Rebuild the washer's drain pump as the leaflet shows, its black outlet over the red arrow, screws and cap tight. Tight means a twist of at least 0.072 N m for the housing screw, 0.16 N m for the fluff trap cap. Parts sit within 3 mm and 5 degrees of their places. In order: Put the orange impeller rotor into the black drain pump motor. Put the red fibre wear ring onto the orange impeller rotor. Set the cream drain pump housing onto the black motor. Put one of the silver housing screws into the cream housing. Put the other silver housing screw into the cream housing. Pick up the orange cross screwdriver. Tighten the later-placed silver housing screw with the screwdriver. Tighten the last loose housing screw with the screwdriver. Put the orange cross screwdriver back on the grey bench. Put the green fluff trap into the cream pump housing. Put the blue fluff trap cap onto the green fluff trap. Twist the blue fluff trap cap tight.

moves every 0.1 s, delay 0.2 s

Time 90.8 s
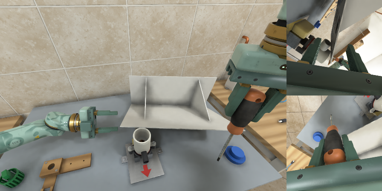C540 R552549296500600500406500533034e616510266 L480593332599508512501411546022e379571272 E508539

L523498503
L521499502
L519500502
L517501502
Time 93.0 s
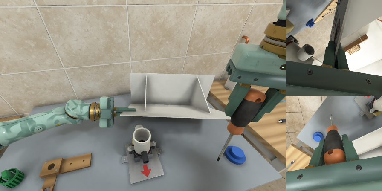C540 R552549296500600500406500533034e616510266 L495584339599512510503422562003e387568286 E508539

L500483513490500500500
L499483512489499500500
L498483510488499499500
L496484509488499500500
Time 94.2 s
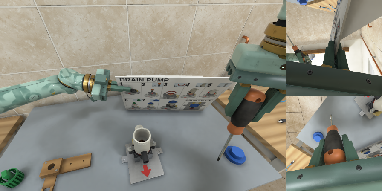C540 R552549296500600500406500533034e616510266 L489566350598518506501465594003e388551292 E508539

L488492503488497498500
L488494503488497497500
L488495503488498497500
L488496504488498497500
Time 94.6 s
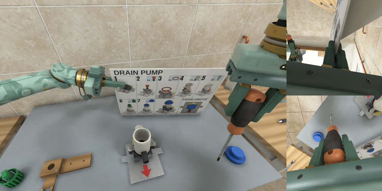C540 R552549296500600500406500533034e616510266 L484563352598519506497485599003e386548291 E508539

L488497505488498497500
L489499506488498498500
L491501507489498498500
L492501508490498497500
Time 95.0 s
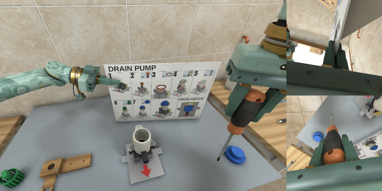C540 R552549296500600500406500533034e616510266 L479562354598518504495506600003e386547290 E508539

L492502510490498497500
L493503511490499497500
L495504511490499497500
L496504511491499498500
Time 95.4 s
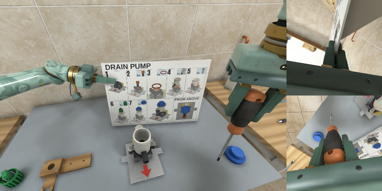C540 R552549296500600500406500533034e616510266 L475564359598517502493525597003e388548293 E508539

L497504512492499498500
L497504512493499498500
L498505512493499498500
L499504510494499498500
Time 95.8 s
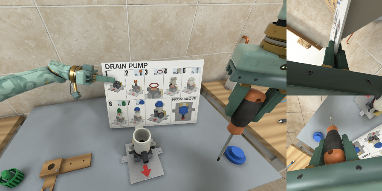C540 R552549296500600500406500533034e616510266 L473566364599517501493538592003e393548296 E508539

L500502506
hold
hold
hold
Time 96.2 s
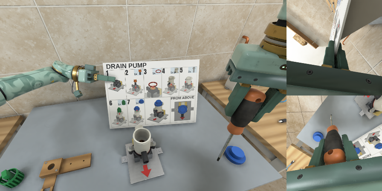C540 R552549296500600500406500533034e616510266 L473568367599517500492543590003e396549299 E508539

L500499500500500498500
L500501502499500498500
L500501504498500498500
L500502504498500498500
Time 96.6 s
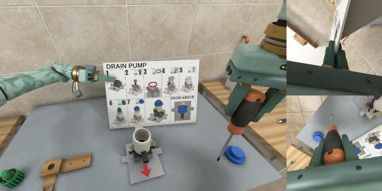C540 R552549296500600500406500533034e616510266 L473568368599516500492544589003e396549299 E508539

L500502504498500498500
L500502504498499498500
L500502503498499498500
L500502502
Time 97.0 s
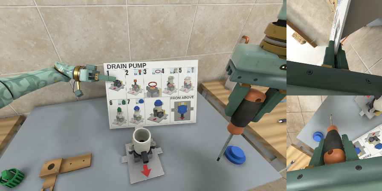C540 R552549296500600500406500533034e616510266 L472569370599516500493549587003e399550301 E508539

L500499499501500499500
hold
hold
hold
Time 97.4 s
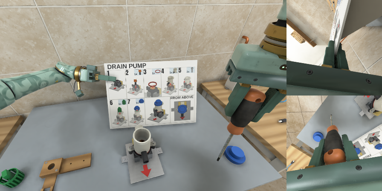C540 R552549296500600500406500533034e616510266 L472569370599515500492549587003e399550301 E508539

hold
L500499500
L500499500499500500537
hold
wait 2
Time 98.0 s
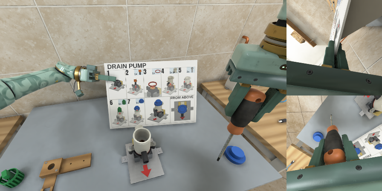C540 R552549296500600500406500533034e616510266 L473569371599516500492550586039e400550301 E508539

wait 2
L498500499
L489503496
L479506493
L472509491
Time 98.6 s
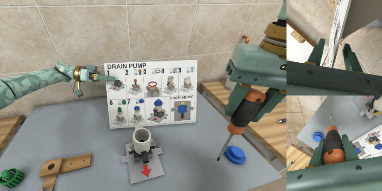C540 R552549296500600500406500533034e616510266 L470570370599515500492550586040e398550301 E508539

L469510489502501500514
L473506484511504501500
L480500479521507501500
L488496475529509501500
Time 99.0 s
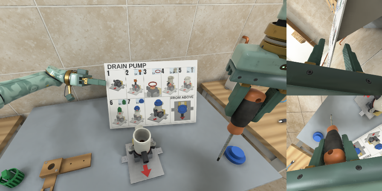C540 R552549296500600500406500533034e616510266 L458574365599516499494543590054e392551295 E508539

L494493475535510501500
L498492479536511500500
L500493484536512499500
L503494488536513498500
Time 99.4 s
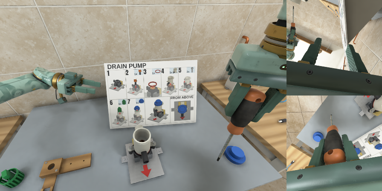C540 R552549296500600500406500533034e616510266 L455572355598519494507495600054e385551289 E508539

L504494490535513498500
L504494491535513498500
R498499500500501500500 L504494492535513497500e502498503
R489498503500506502500 L504495492535513497500e501496502
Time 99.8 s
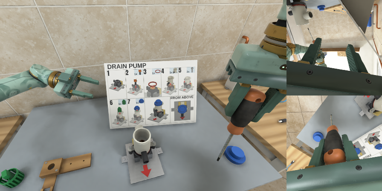C540 R552549296500600500406500533034e616510266 L456570351597522487523449583054e384551288 E508539

R478496509499512504500 L504495493536513497500
R466495515498519506500 L503495492535514497500
R457494518498525508500 L503495492535514496500
R452493520498527509500 L504495493535514495500
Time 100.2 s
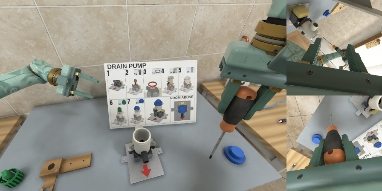C540 R545548299496600499411497546034e610510272 L458567348594527481532414539054e385550289 E508539

R452493520498528510500 L504495492534514495500
R452493521498528510500 L504494492534515494500
R451492522498528510500 L504494492534516493500
R450492522498528509500 L504494492533516493500
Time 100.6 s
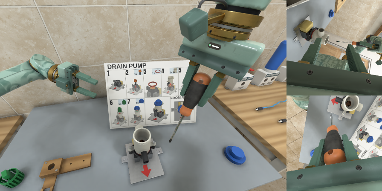C540 R525545308483599500438489578034e597512283 L459566344592532476528406483054e385551289 E508539

R451493522498529509500 L504494492533517492500
R452498520499530510500 L504495491533517492500
R453505521498531511500 L504495492532518492500
R458518520497530511500e474526515 L504495492532518492500e502496502
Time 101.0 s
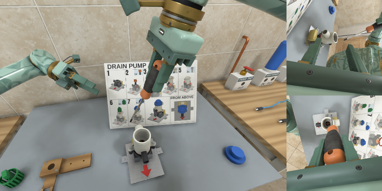C540 R503543318471596506479487597034e581514291 L461563341589535471507426433054e386551290 E508539

R466531517496529511500 L504494493532518491500e501495501
R479539511496524510500 L504495493531517492500
R490542506497518508500 L504495493530516493500
R497536502498512506500 L503495494524513494500
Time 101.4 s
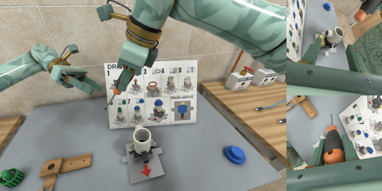C540 R486553326462591516524493597034e573527296 L463561338585540466479467408054e387549291 E508539

R500524501498507504500 L502497495516509496500
R500511501 L501499497508505498500
L500499499
R500500499
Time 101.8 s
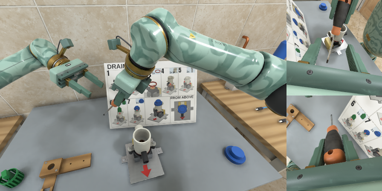C540 R484567327457588519540499592034e575537297 L464560336582545465461500408054e387549291 E508539

hold
L502500499
L508502496
L515504492501499500500
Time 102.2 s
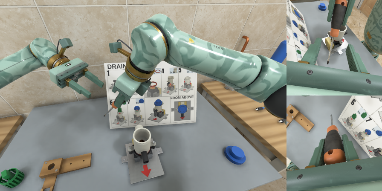C540 R484567327458589519539499592034e575537297 L464560335582545465461500408054e387549291 E508539

L522507489
L526510488501500501500
L526511488
L522511490
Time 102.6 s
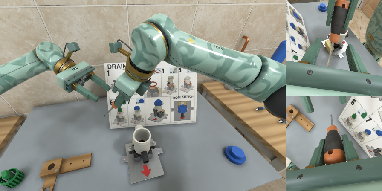C540 R484567327458589519539499592034e575537297 L475564331582546466461501408054e388551292 E508539

L518509491
L514507493
L507503496
hold
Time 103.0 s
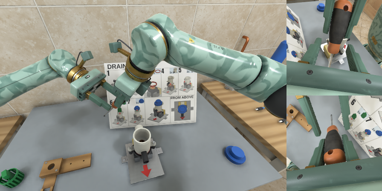C540 R484567327458589519539499592034e575537297 L481568328582546466461501408054e389554293 E508539

hold
L500500500500500500460
L500500500500500500460
L500499499500500500464
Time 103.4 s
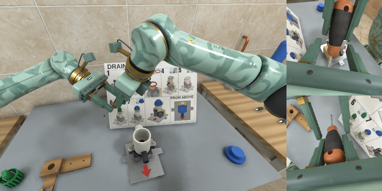C540 R484567327458589519539499592034e575537297 L482568328582546466461500408027e389555293 E508539

L500499499
hold
hold
R500499499500500500527
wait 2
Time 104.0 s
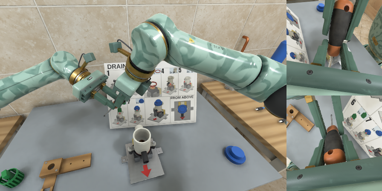C540 R484567327458589519539499592051e575537297 L482568328582546466461500408027e389555293 E508539

hold
R500499499501500502500
R501497499502500505500
R502496499503500507500
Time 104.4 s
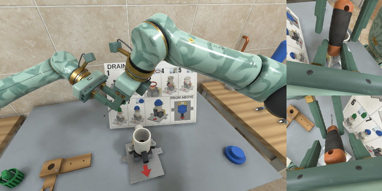C540 R484567327457588520539499592061e576537297 L482568328582546466461500408027e390555293 E508539

R502495499503500508500
R502495499502499507500
R502495499502499507500
R501497499502500505500
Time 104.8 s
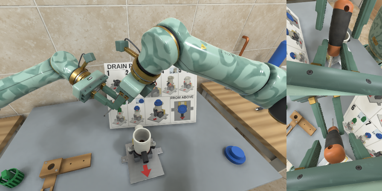C540 R485565326447582523539500592061e581542296 L482568328582546466461500408027e389555293 E508539

R501498499
R500499499
hold
hold
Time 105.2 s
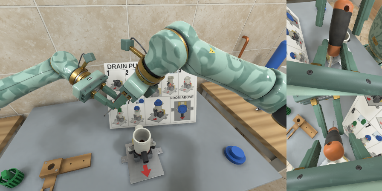C540 R485564326444579524539500592061e583544296 L482568328582546466461500408027e390555293 E508539

hold
R497503500500500501500
R494506501500499501500
R496505501
hold
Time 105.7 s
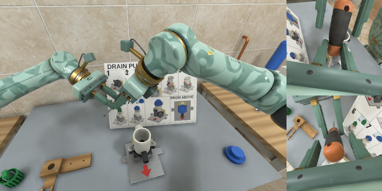C540 R484566327443579524538500592061e582545296 L482568328582546466461500408027e389555293 E508539

hold
R500499499500500500460
R500499500500500500460
R500499500500500500460
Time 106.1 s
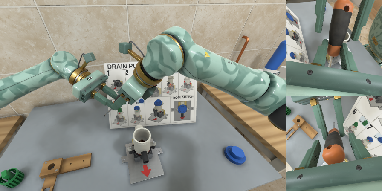C540 R484566327443579523538500592037e582545296 L482568328582546466461500408027e389555293 E508539

R500499499500500500490
R501499499500500500490
R500499499500500500490
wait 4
L500500499501500500527
hold
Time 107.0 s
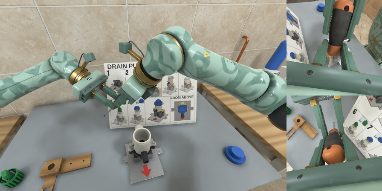C540 R484566327443579523538500592033e582545296 L482568328582546466461500408027e389555293 E508539

L500499500
hold
L497497501
L491494503
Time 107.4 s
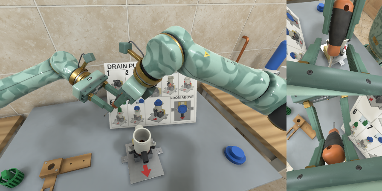C540 R484566327443579523538501593033e582545296 L482568328582546466461501408054e389555293 E508539

L482489506
L475484510
L472482511
L472482511
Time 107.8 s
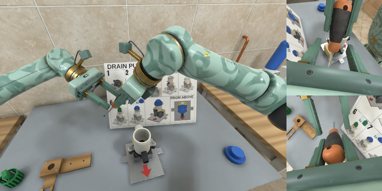C540 R484566327443579523538500593033e582545296 L475564331582546466461501408054e388552292 E508539

R503496498501496499500 L475484510
R506491495503488497500 L482489507
R510484492505479493500 L490494503
R514477490507471490500 L497497501
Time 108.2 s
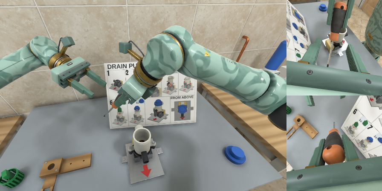C540 R485565326443580520530498595033e582544296 L464557335582546466461501408054e387548291 E508539

R516473488508466488500
R518472487509463487500 L500499499
R518472488509463488500
R518472489509463488500
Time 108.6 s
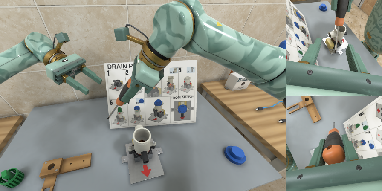C540 R492554322452588504480485597033e582529294 L463557336582546466461501408054e386548291 E508539

R519472489509463487500
R520472489509463487500
R520474490509463487500
R519476491509463487500
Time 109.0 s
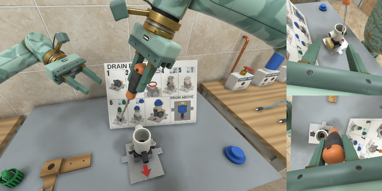C540 R500543318468595494434482573033e579511290 L463556336582546466461501408054e386548291 E508539

R519486492509464487500
R519502493509464487500
R516522495507471490500
R510539498504484494500e510516508
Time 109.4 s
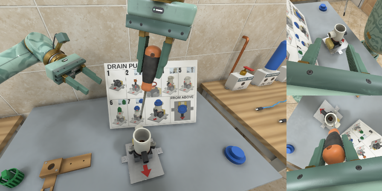C540 R508536314491599496403492525033e576499284 L463556336582546466461501408054e387548291 E508539

R505548500502493497500e510527514
R501548501
R499541500
R500530499500500500500
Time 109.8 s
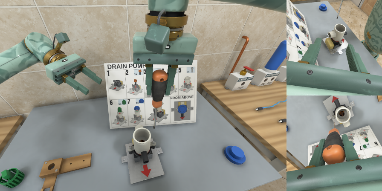C540 R512556314500600500400500502033e580509288 L463557336582546466461501408054e386548291 E508539

R500517499
R500507499
hold
hold
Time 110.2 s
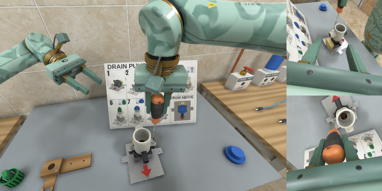C540 R512565314500600500400500501033e581514291 L463557336582546466461501408054e386548291 E508539

hold
R501500499
R502503500
R503505500
R502504499
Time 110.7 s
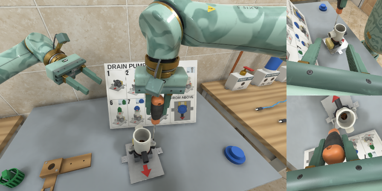C540 R512566314499600500400499501033e581515291 L463557336582546466461501408054e387548291 E508539

R499503499500512499500
R499503499500532499500
R500503499500546500500
R500503499500551500500
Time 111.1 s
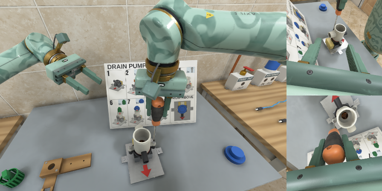C540 R512568314500600500403500524033e581516291 L463557336582546466461501408054e387548291 E508539

R501503501499551500500
R501501500500551500500
R501501499501551500500
R501501499501551500500
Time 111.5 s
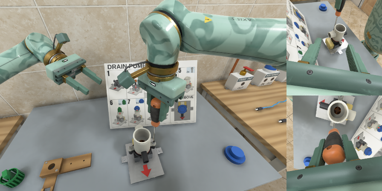C540 R512569313500600500456500590033e582519292 L463557336582546466461501408054e387548291 E508539

R501502500500551500500
R499502500500551499500
R499502500500551499500
R501502500500551500500
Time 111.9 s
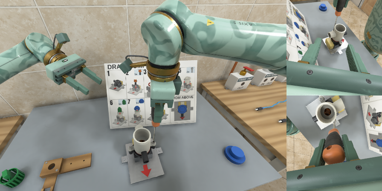C540 R512569313501600500533500594033e581522293 L463557336582546466461501408054e387548291 E508539

R502502500500540501500
R500502500500518500500
hold
R500502499501500500500
